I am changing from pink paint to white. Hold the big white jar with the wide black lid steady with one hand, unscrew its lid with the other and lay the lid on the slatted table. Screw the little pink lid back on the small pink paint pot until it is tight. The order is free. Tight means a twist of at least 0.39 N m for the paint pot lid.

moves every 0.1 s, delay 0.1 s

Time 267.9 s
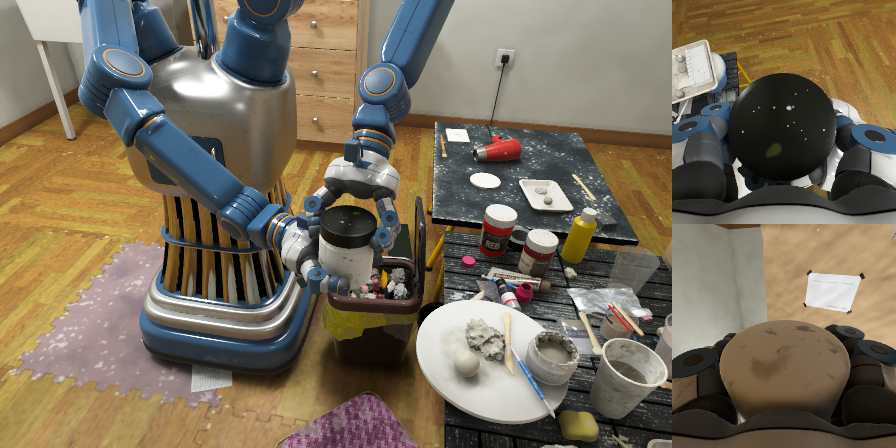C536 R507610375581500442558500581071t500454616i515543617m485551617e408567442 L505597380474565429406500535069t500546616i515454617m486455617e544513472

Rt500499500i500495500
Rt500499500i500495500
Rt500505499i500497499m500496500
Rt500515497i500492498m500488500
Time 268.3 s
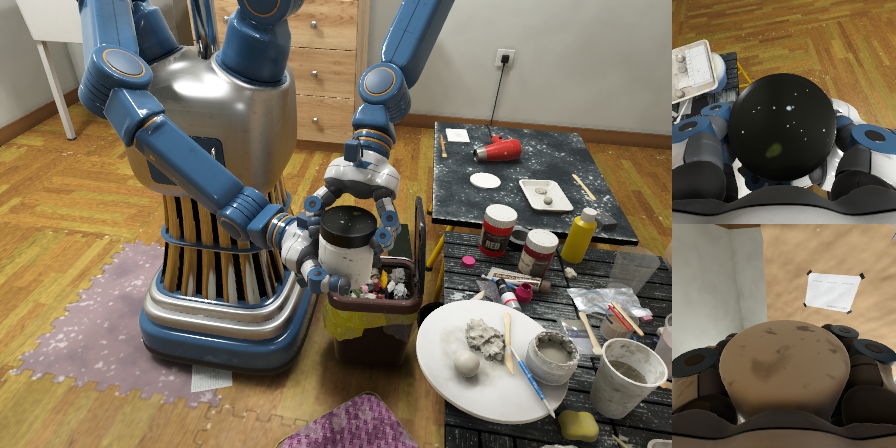C536 R507610375581500442558500581068t500455616i515539617m485552617e408567442 L505597380474565429406500535069t500546616i515454617m486455617e544513472

Rt500523493i500485496m500481498 Li490522495m510521495
Rt500522493i500483495m500482498
Rt500524491i500478493m500484497
Rm500489498
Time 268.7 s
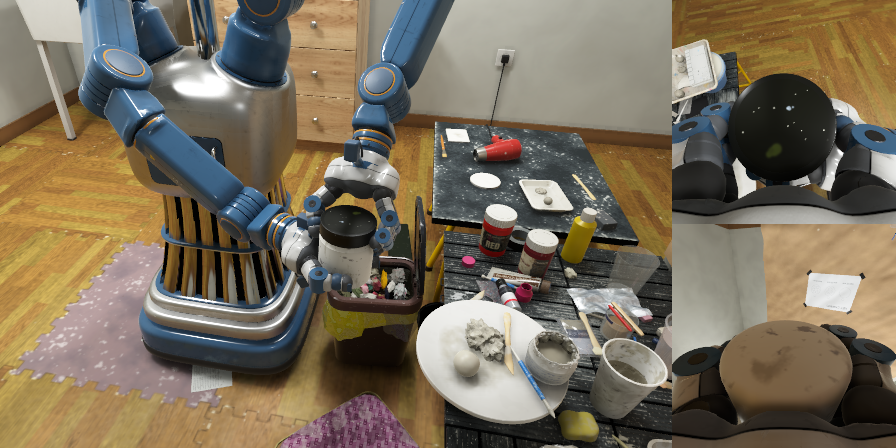C536 R507610375581500442558500581055t500461615i515537617m485540617e409567442 L505597380474565429406500535069t500546616i514454617m486455617e544513472

Rt500523492
hold
hold
hold
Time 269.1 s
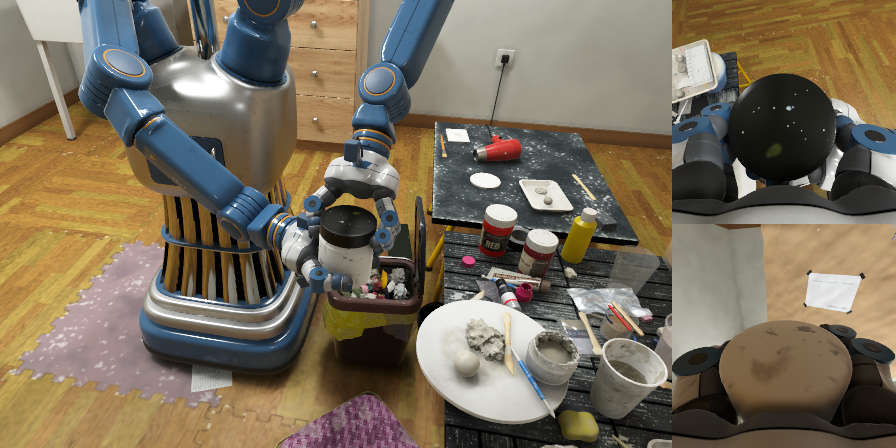C536 R507610375581500442558499581055t500461615i515536617m485540617e409567442 L505597380474565429406500535069t500546616i514454617m486455617e544513472

hold
hold
Li492522495m509521495
L500500500t500479495i493519496m507518496
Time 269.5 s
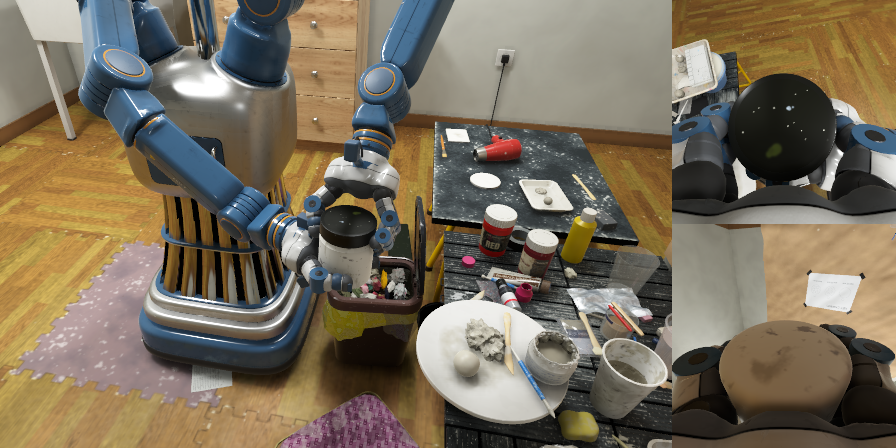C536 R507610375581500442558499581055t500461615i515536617m485540617e409567442 L505597380474565429406500535069t500546616i514454617m486455617e544513472

Lt500491499i498508499m502508499
Lt500501500i500500501m500500501
Lt500501500i500499500m500499500
Lt500501500i500498500m501498500
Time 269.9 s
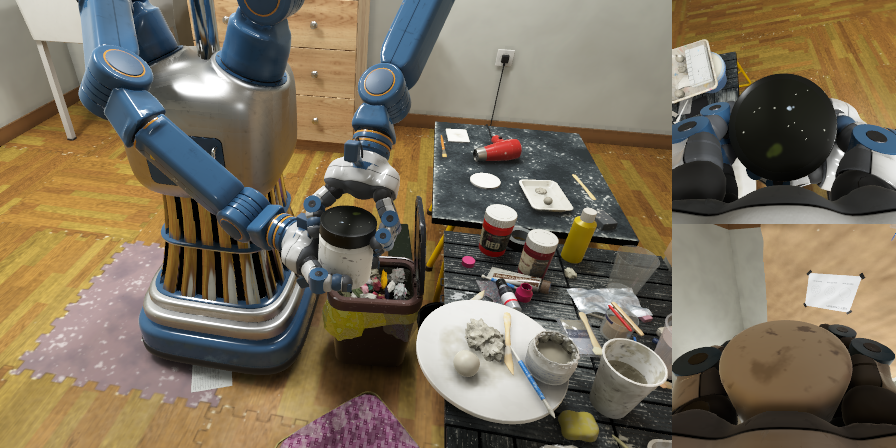C536 R507610375581500442558499581055t500461615i516536617m485540617e409567442 L505598380474565429406500535072t500548616i515453618m485454618e544513472

Lt500501500i500498500m501498500
Lt500504500i500496500m501496500
Lt500510500i500491500m500490500
Li500493500m500492500
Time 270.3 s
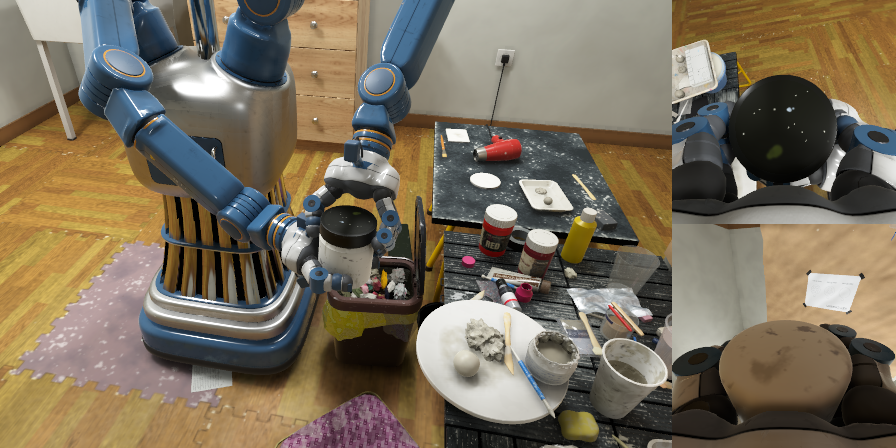C536 R507610375581500442558500581055t500461615i516536617m485540617e409567442 L505597380474565429406500535078t500551616i515450618m486451618e544513472

Lt500506500m499494500
R500499500 L500499501t500502500
L499498501502500499500
L499495501506500498500
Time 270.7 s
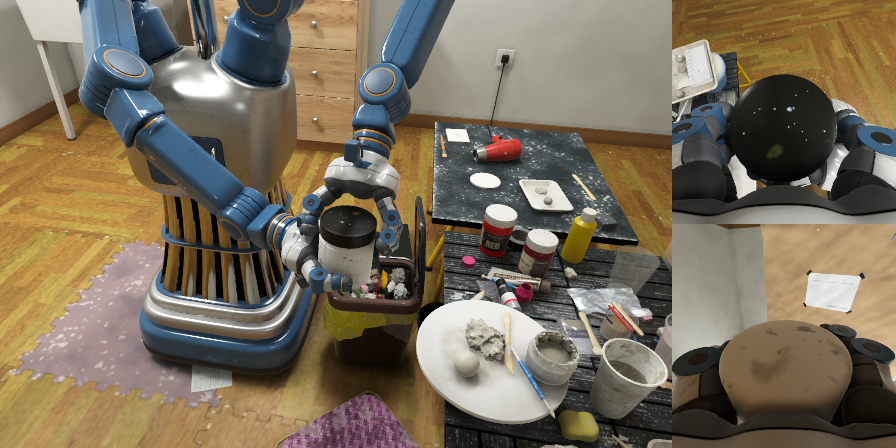C536 R507610375581500442558500581055t500461615i516536617m485540617e409567442 L505597380474565429406500535091t500558616i515444618m485444618e544513472

L499491500511501497500
L499488500514501495500
L499486500515500494500
L500485499514502493500
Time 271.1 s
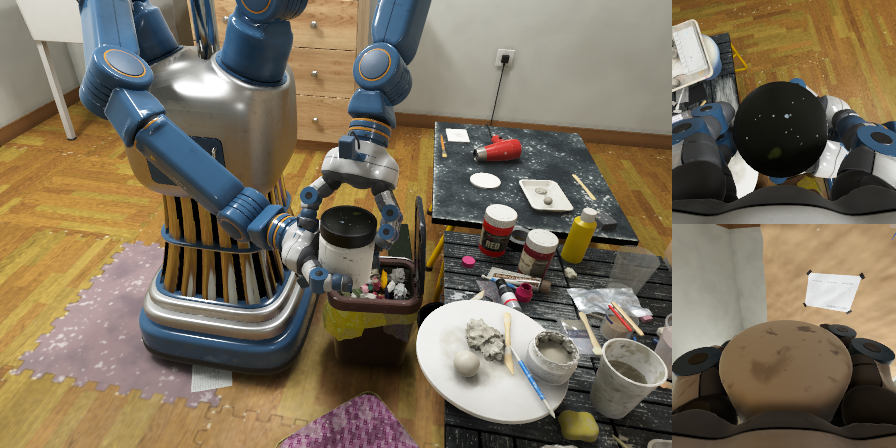C536 R507610375581500442558500581055t500461615i516536617m485540617e409567442 L504594380477578441407500536091t500558616i515444618m485444618e532497464

L501485499513506491500e449469478
L501486500512510489500e459480484
L501489500510519486500e471488488
L501493500506529483500e482495491
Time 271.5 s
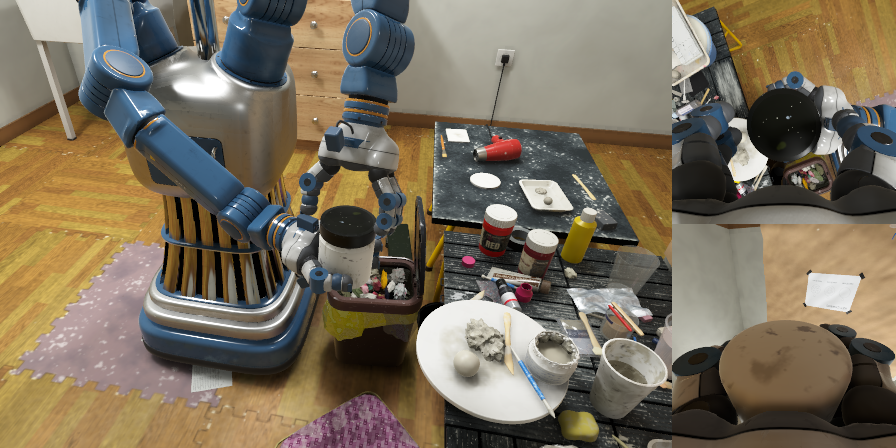C536 R507610375581500442558500581055t500461615i516536617m485540617e409567442 L504588379484590459412506547092t500558616i515444618m485444618e511483455

L501496500502537482500
L500498501500543483500
Ri498480494 L499499501499546483500
L499499500498546484500
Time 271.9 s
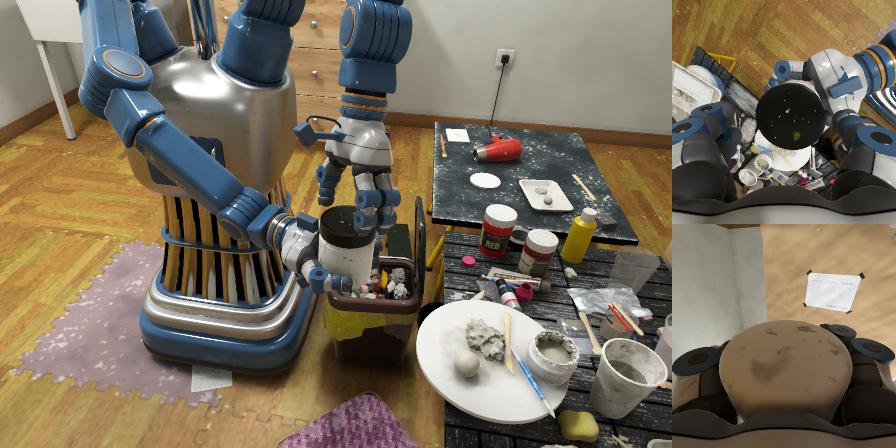C536 R507610375581500442558500581055t500461615i516536617m485540617e408567442 L505586379487594470457523588092t500558616i515444618m485444618e507482453

L499499500499546485500
L500499500499546486500
L500499500499547486500
L500498500499547487500
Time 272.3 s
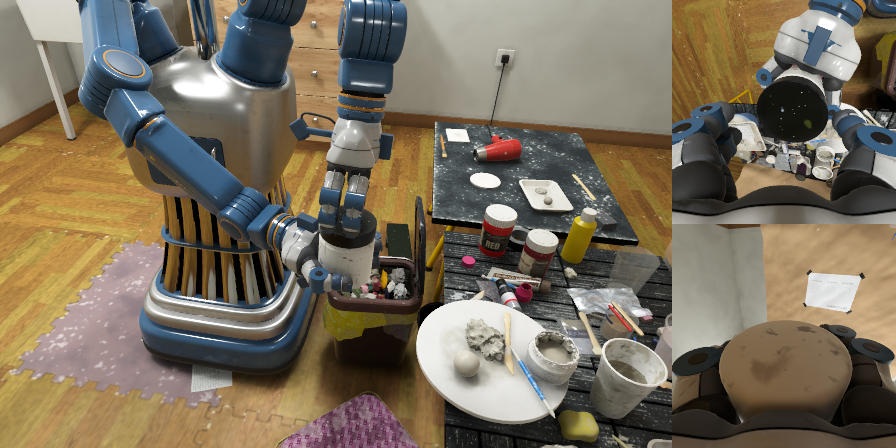C536 R507610375581500442558500581055t500461615i515536617m485540617e408567442 L504586379490596476530526592092t500558616i515444618m485444618e509484452

L500498500500547488500
L500499500500548489500
L500499500500548489500
L500499500501548490500
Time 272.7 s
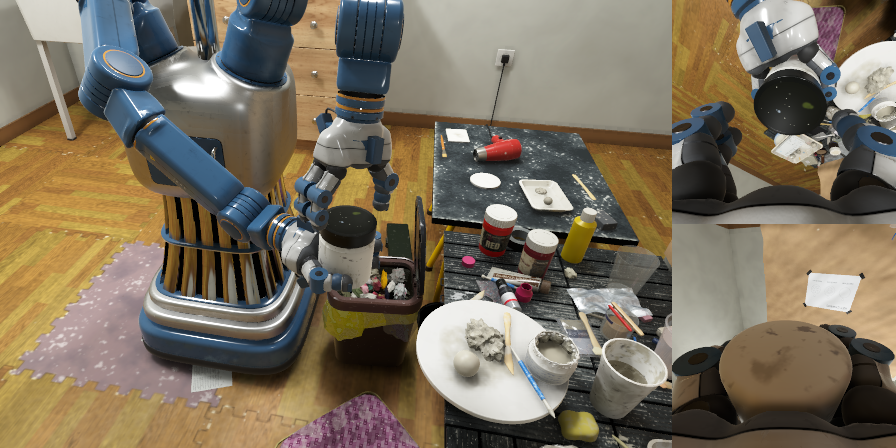C536 R507610375581500442558500581055t500461615i515536617m485540617e408567442 L505585379492598482587516546092t500558616i515444618m485444618e512486452

L500498500501548491500
L500498500501548492500
L500499500501548492500
L499499500502548493500
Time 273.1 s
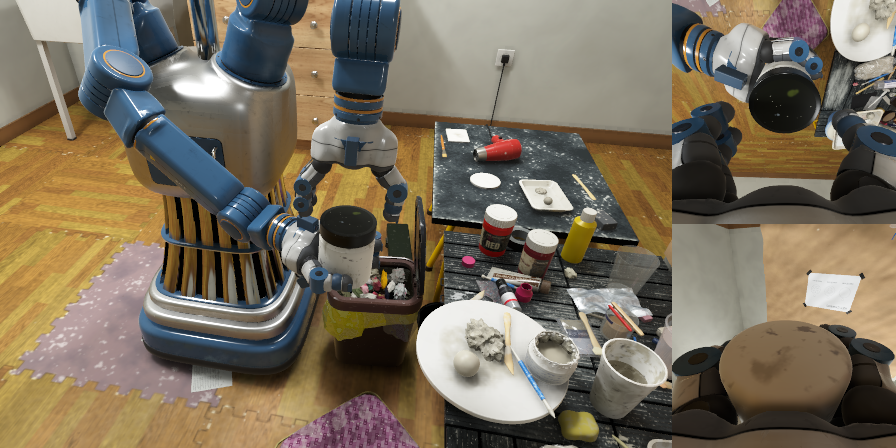C536 R507610375581500442558500581055t500461615i515536617m485540617e408567442 L505585379494599488597503475092t500558616i515444618m485444618e515490451

L500498500502548494500
L500499501502547495500
L500499501502542496500
L500499500502534498500
